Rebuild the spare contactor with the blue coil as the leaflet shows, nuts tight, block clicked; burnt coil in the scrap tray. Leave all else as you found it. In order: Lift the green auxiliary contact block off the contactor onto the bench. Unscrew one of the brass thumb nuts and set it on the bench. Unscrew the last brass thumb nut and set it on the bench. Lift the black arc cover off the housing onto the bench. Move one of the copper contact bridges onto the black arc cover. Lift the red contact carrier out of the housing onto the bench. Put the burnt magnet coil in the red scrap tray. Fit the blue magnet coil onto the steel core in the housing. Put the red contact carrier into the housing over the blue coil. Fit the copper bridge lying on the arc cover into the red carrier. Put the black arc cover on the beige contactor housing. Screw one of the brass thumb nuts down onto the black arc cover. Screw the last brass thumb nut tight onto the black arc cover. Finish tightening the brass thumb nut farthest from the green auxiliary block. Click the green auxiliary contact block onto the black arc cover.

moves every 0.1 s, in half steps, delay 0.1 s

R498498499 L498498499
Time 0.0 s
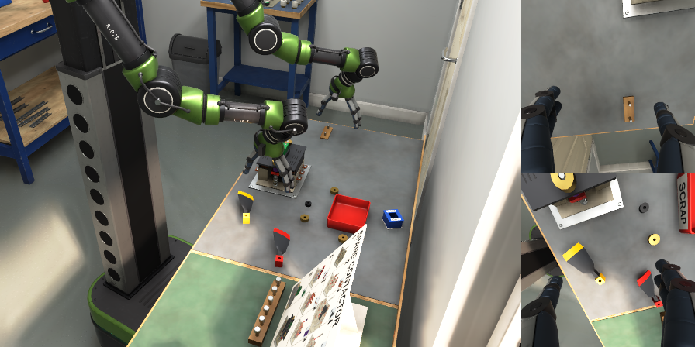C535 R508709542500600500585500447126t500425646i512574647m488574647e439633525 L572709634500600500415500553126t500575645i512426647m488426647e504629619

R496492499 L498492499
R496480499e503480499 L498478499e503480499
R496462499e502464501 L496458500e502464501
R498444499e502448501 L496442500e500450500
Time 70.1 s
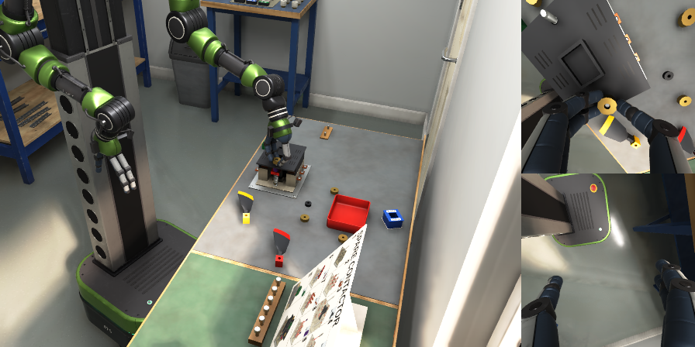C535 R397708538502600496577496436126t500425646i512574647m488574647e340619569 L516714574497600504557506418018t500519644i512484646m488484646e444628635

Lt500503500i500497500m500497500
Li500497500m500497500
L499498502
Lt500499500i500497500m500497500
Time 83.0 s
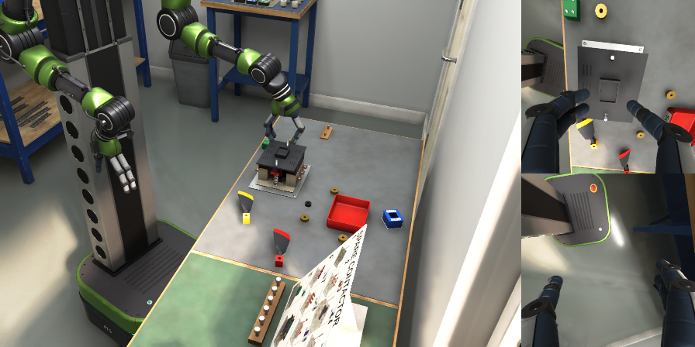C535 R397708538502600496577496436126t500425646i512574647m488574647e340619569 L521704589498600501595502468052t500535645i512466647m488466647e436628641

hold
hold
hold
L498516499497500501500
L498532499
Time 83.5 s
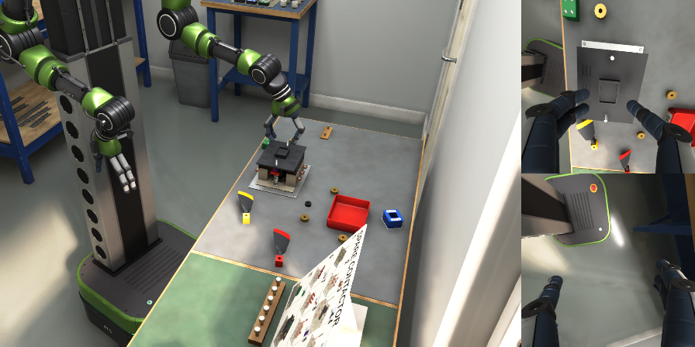C535 R397708538502600496577496436126t500425646i512574647m488574647e340619569 L521704589498600501594502467052t500535645i512466647m488466647e436628641

L498546499
L501550498t500496500i500504500m500504500
L500544500500502500500t500488501i500512500m500512500
L498534499t500497501i500501500m500501500
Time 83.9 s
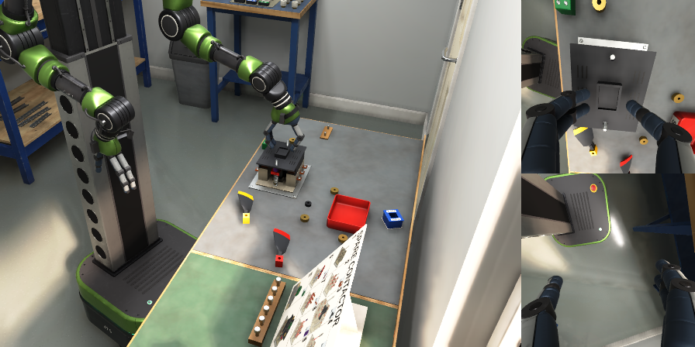C535 R397708538502600496577496436126t500425646i512574647m488574647e340619569 L521712589497600500594503467048t500533645i512468647m488468647e437628639

L497520501t500494499i500505499m500505499
Lt500496500i500504500m500504500
Lt500495500
Lt500501500i500499500m500501500
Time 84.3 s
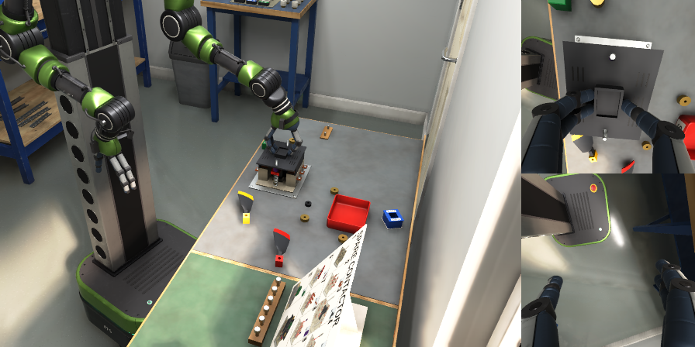C535 R397708538502600496577496436126t500425646i512574647m488574647e340619569 L521715589497600501594503466035t500526646i512474647m488474647e439628639

Lt500493497i500505498m500505498
Lt500485495i500511497m500510497
L500490500t500480493i500515496m500514496
L500470500m500514496
L500450500i500515496m500515496
L500434500
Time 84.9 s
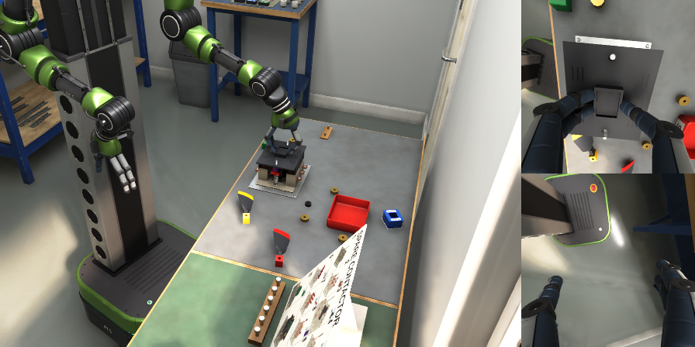C535 R397708538502600496577496436126t500425646i512574647m488574647e340619569 L521713589497600501594503466032t500524645i512475646m488475646e438628639

L500426504500496500500
L507424509500490500500
L524430526500472500500
L551440551500448500500
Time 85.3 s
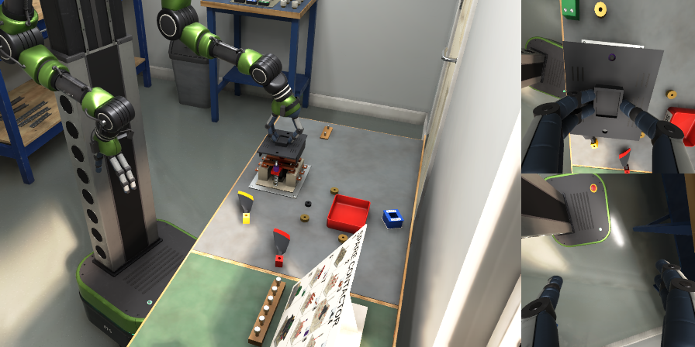C535 R397708538502600496577496436126t500425646i512574647m488574647e340619569 L522702589497600500595503468032t500524645i512475646m488475646e436628641

L577458579500420500500
L598480597500400500500
L608508610502388501500
L612534611503386499500
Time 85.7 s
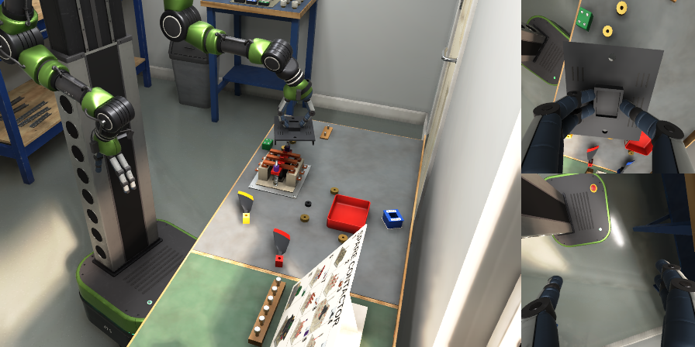C535 R397708538502600496577496436126t500425646i512574647m488574647e340619569 L533694600497600499600503507032t500524645i512475646m488475646e440628638

L603562606503392499500
L591588592503404499500
L572608575503424499500
L550618553503446499500
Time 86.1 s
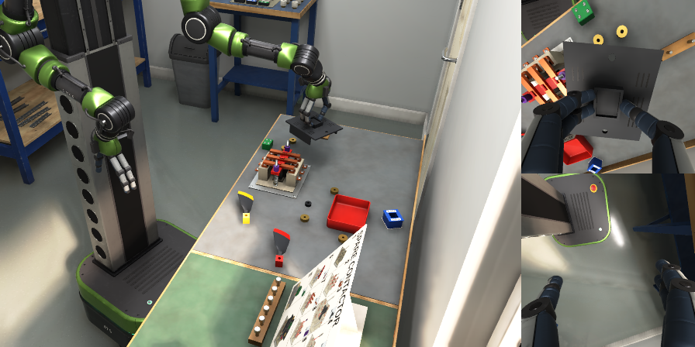C535 R397708538502600496577496436126t500425646i512574647m488574647e340619569 L551704618498600497576504565032t500524645i512475646m488475646e458627632

L528610534503466499500
L513592518
L502568507
L497546501500498500500
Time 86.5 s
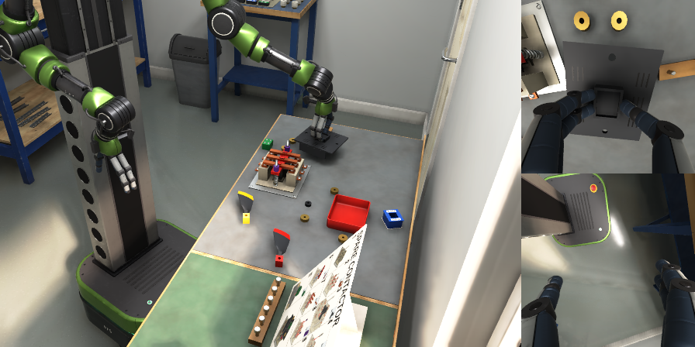C535 R397708538502600496577496436126t500425646i512574647m488574647e340619569 L558723625498600498557503582032t500524645i512475646m488475646e477621628

L496528499t500491497i500508498m500508498
L498514499t500501500i500501500m500501500
L498506499t500501500i500499500m500499500
Lt500502500i500497500m500497500
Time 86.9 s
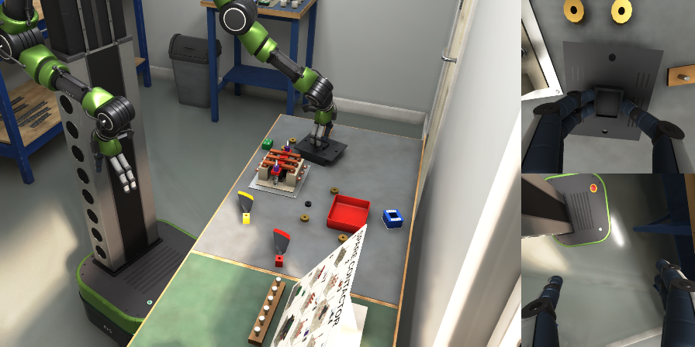C535 R397708538502600496577496436126t500425646i512574647m488574647e340619569 L558729625498600498556503583035t500526645i512474646m488474646e485617627

Lt500503500i500496500m500496500
Lt500508500i500493500m500493500
Lt500510501
Lt500510501
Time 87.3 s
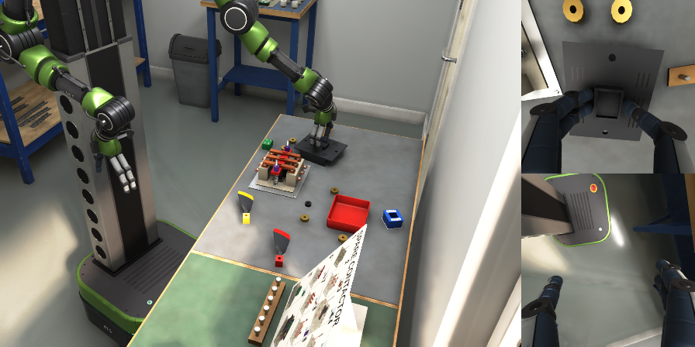C535 R397708538502600496577496436126t500425646i512574647m488574647e340619569 L558729625498600498556503583041t500528644i512470647m488470647e486617626

Lt500508501
Lt500506501
Lt500505501
hold
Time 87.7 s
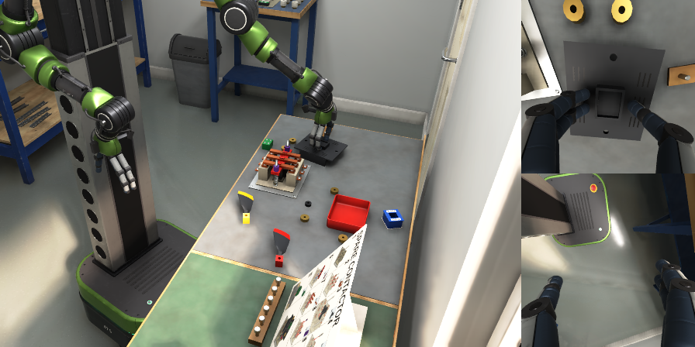C535 R397708538502600496577496436126t500425646i512574647m488574647e340619569 L558729625499600498556502583053t500537645i512466646m488466646e485617626

hold
L497482501t500502501
L496460500500502500500t500507500i500495500m500494500
L487428489500512500500t500513499i500486500m500486500
L471406476500524500500t500518499i500479500m500479500
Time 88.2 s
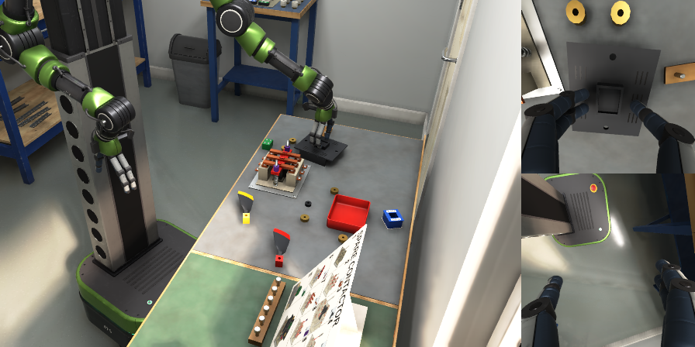C535 R398708538502600496577496436126t500425646i512574647m488574647e340619569 L558726625499600498557502582061t500542646i512464647m488464647e482619627

L444398449500550500500t500522500i500474500m500475500
L420402425500576500500t500517500i500480500m500481500
L399422400501600498500
L388442389501612498500t500503500
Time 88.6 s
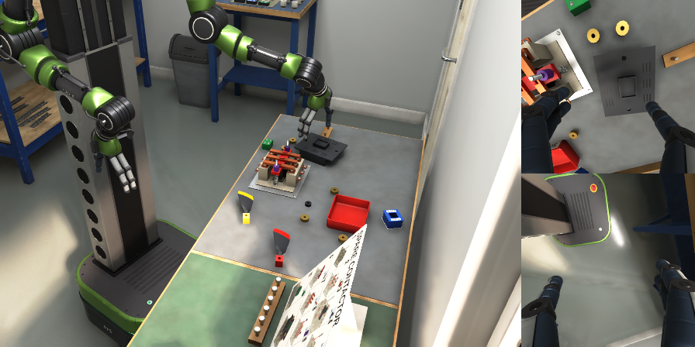C535 R397708538502600496577496436126t500425646i512574647m488574647e340619569 L549710616498600499579502561111t500565646i512437647m488437647e461626631

L385468386501616498500
L388488389499614497500
L402510403498600499500
L420526418498582499500
